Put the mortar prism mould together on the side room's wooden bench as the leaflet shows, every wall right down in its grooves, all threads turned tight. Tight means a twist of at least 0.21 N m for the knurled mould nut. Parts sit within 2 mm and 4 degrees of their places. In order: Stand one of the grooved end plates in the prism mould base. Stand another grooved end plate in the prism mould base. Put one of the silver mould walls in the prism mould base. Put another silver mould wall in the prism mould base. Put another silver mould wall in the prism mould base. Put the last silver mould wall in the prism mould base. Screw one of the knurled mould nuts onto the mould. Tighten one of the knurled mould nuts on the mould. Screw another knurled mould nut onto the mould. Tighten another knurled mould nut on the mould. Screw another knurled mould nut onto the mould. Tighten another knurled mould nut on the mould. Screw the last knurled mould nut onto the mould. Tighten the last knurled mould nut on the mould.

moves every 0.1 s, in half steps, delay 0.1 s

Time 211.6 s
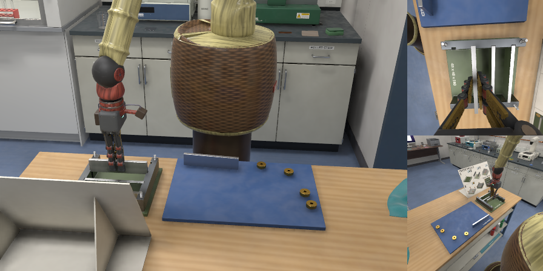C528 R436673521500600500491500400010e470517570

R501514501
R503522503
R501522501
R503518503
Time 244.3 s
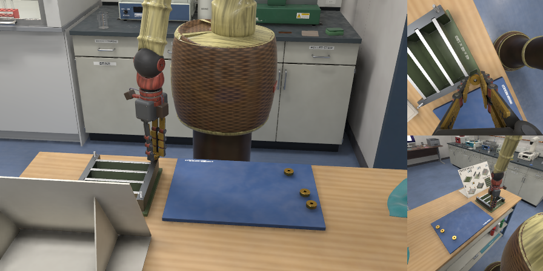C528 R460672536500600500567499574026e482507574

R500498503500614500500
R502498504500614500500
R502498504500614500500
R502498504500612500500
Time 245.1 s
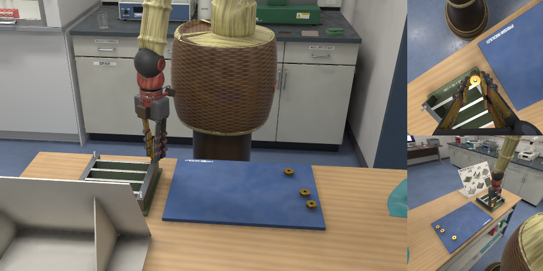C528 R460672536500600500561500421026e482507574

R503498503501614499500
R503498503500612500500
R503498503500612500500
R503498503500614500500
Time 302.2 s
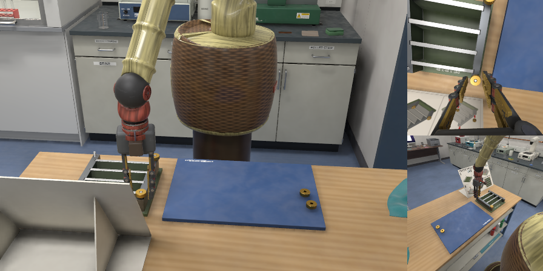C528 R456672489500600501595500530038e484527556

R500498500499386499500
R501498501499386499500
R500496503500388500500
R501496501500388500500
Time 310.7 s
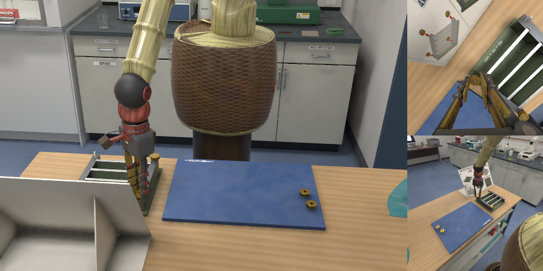C528 R456673489500600501459500591026e484528556

R501498501500610500500
R501496501500608500500
R501496501500608500500
R501496501500610500500
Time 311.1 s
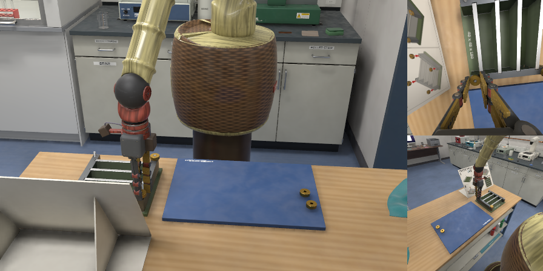C528 R455673489500600501545500589026e484527556

R501496501500610500500
R500496500500608500500
R500496500500608500500
R500496500500610500500
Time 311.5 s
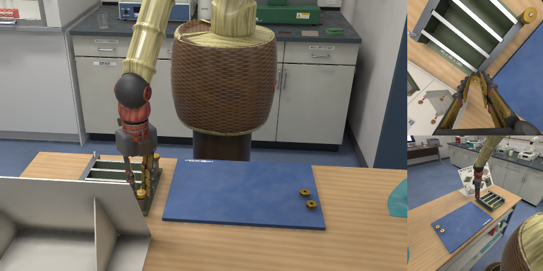C528 R456673489500600501595500531026e484528556

R499496501500610500500
R499496501500610500500
R500496503499610501500
R500496503499610501500
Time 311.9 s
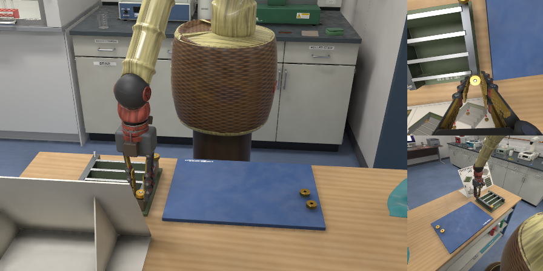C528 R456673489500600501593500463027e484528556

R500496503500610500500
R500496503501610499500
R500498503500610500500
R500498503499606501500
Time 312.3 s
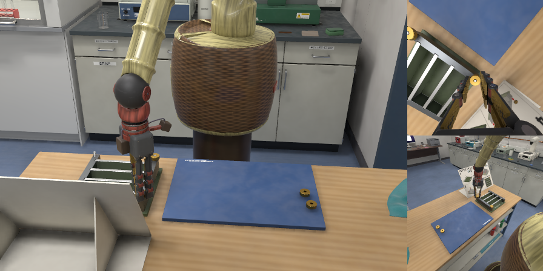C528 R456673489500600501529501404027e484528556

R502496504499584501500
R500496503500556500500
R500496503500532500500
R500496503500516500500
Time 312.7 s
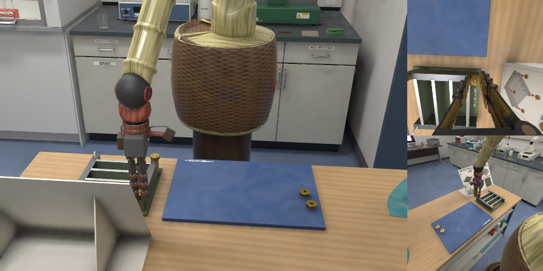C528 R456673489500600501493501400026e484527556

R500496503500508500500
R500496503500506500500
R500496503500506500500
hold
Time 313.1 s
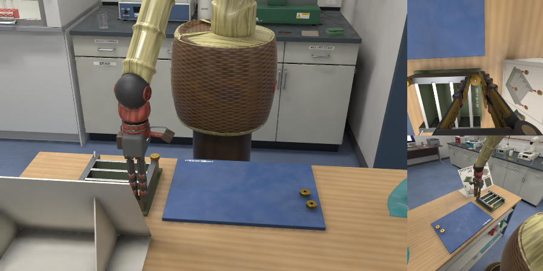C528 R456673489500600501490501401026e484527557

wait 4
R500496503500502500500
R500496503500506500500
R500496503500508500500
R500496503500508500500
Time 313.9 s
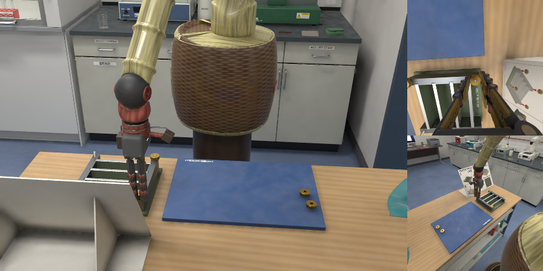C528 R456673489500600501487501401026e484527557

R500496503500508500500
hold
hold
hold
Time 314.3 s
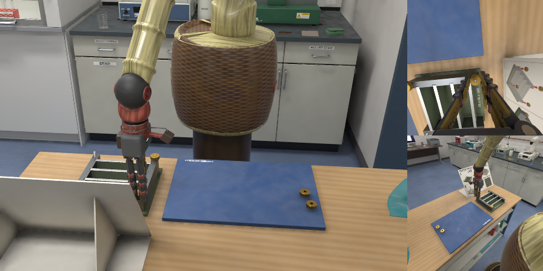C528 R456673489501600501484501401026e484527557

R500496503500504500500
R500496503500506500500
R500496503500508500500
R500496503501508501500
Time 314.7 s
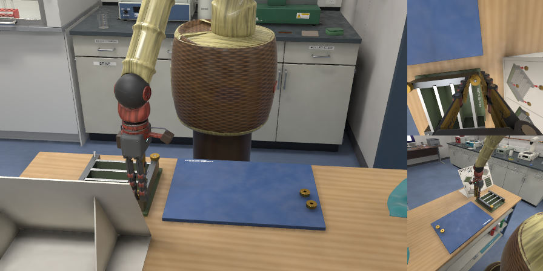C528 R456673489501600501481501402026e484527557

R500496503501508501500
hold
hold
R500496503500538500500
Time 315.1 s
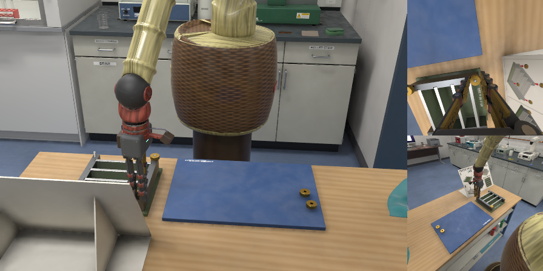C528 R456673489500600501479501402026e484528556

R500496503500576500500
R500496503500592500500
R500496503499594501500
R501496501499594501500
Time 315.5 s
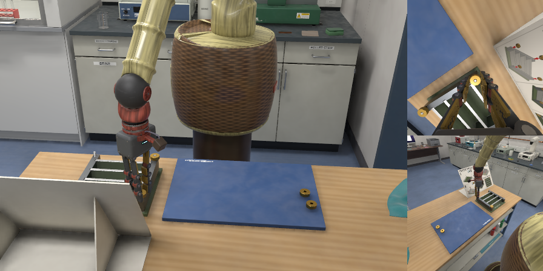C528 R456673489500600500422500438027e484527556

R501496501500588500500
R501496501501572499500
R501496501500552500500
R501498501500530500500
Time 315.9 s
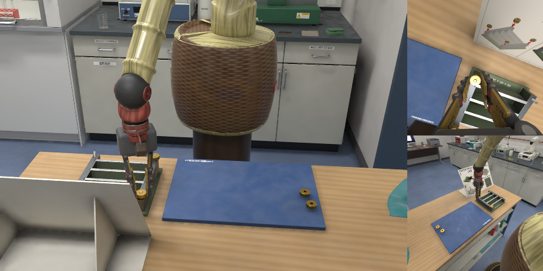C528 R456673489500600501403501476026e484528556

R500498503500516500500
R500498503500510500500
R500498503500506500500
R501498501500504500500
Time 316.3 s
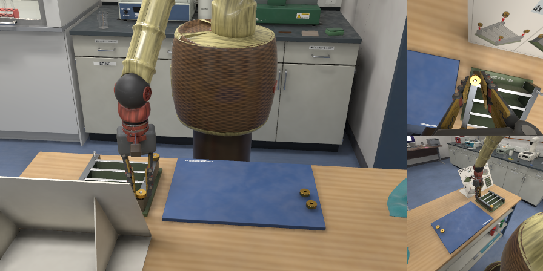C528 R456673489500600501401501485026e484528556

hold
hold
R503496503500502500512
hold
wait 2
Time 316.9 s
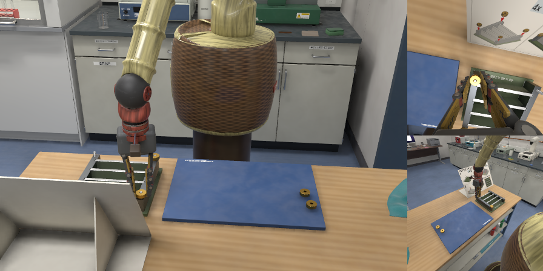C528 R456673489500600501401500485026e484528556

hold
R500496503
hold
hold
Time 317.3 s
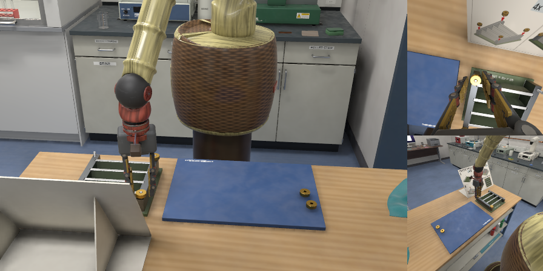C528 R456673489500600501401500486038e484528556

R501498501500492500500
R501498501500456500500
R500496503500418500500
R500496503499398501500
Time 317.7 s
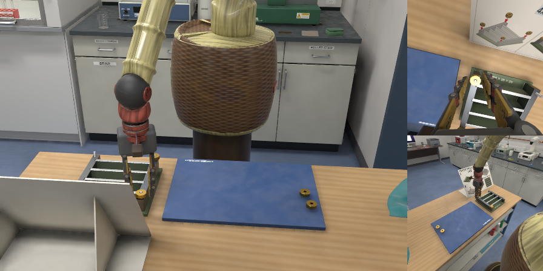C528 R456673489500600501410501457038e484528556

R500496503499392499500
R502496504500392500500
R500496503500394500500
R500498503500394500500
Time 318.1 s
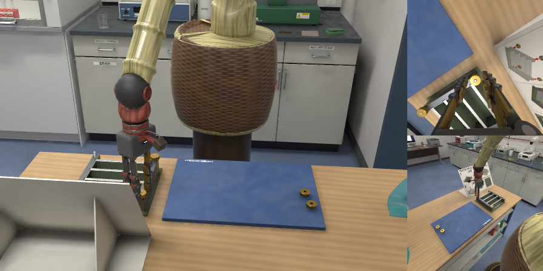C528 R456673489500600501457501410038e485527556

R499496501500394500500
R500496503500392500500
R500496503500392500500
R500498503500394500500
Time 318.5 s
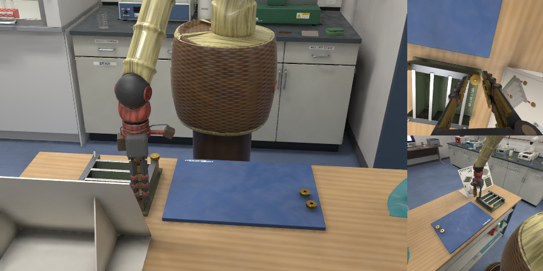C528 R456673489500600501543501410038e484527556

R499496501500394500500
R500496500500394500500
R501496501500394500500
R501498501500392500500
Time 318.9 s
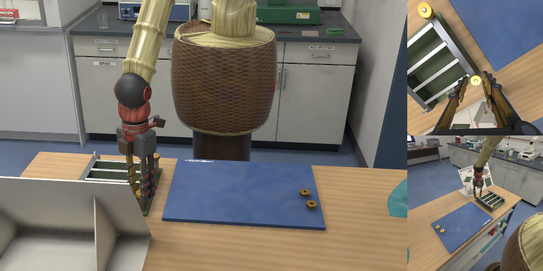C528 R455673489500600501590500456038e484527556

R500496503500392500500
R499496501500394500500
R501496501500394500500
R501498501500394500500
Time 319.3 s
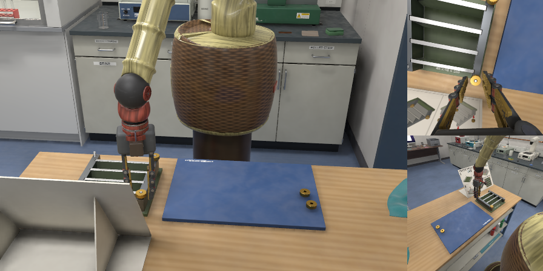C528 R455673489500600501595500532038e484528556

R501496501500394500500
R501496501500392500500
R501496501500392500500
R501498501500394500500
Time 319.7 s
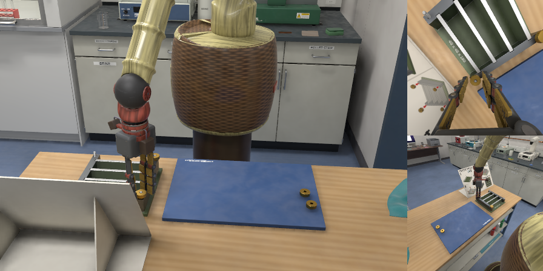C528 R456673489500600501536499593038e484528556

R501496501500394500500
R501496501500394500500
R501496501499394499500
R501498501499392499500
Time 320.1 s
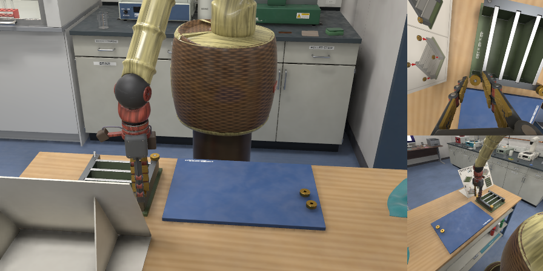C528 R456673489500600501469499595038e484528556

R503496503500398500462
R503496503500432500500
R500496503500468500500
hold
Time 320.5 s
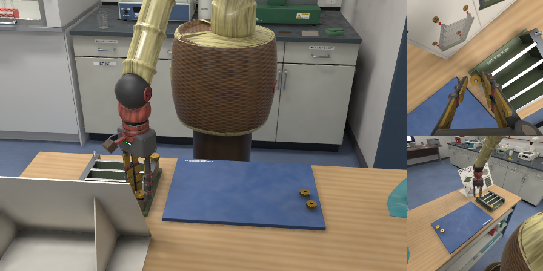C528 R456673489500600501421500561038e484528556

R500496503500504500500
R501496501500538500500
R501496501500572500500
R501498501499588501500
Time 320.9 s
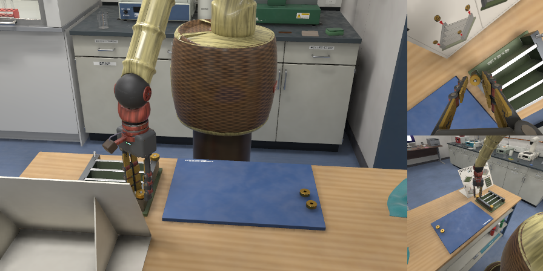C528 R456673489500600501432499573036e484528556

R500498503499590501500
R501496501500590500500
R499496501500588500500
R499496501500572500500
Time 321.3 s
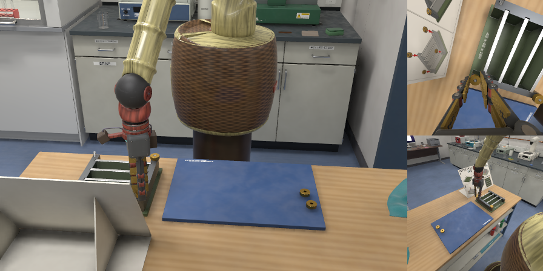C528 R456673489500600501498499600027e484528556

R500496500500552500500
R500496500500530500500
R500496500500516500500
R501496501500510500500
